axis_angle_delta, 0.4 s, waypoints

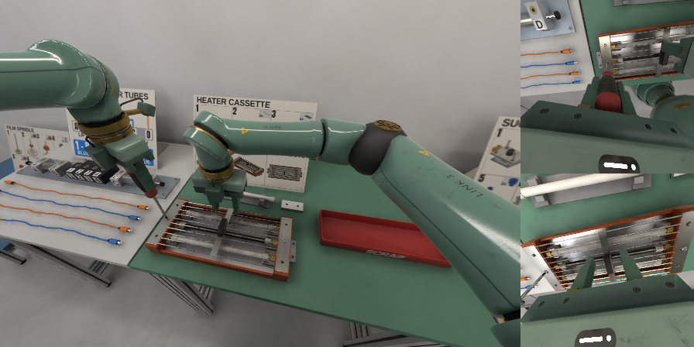R 453 42 100, 0 0 -100, -30 -95 0, 45. L 476 212 195, 1 0 -100, -63 -78 -1, 29. Base. Head -8 43. Camera 171 -11 473, 73 -10 -68, -13 -99 0

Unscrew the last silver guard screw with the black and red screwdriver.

right position: 0.0 0.0 0.0
left position: 0.0 -0.1 -0.2; rotation: -0.01 0.01 1.00 54.9; gripper: 0.0
base: 0.0 0.0 0.0
head: 0.1 0.0
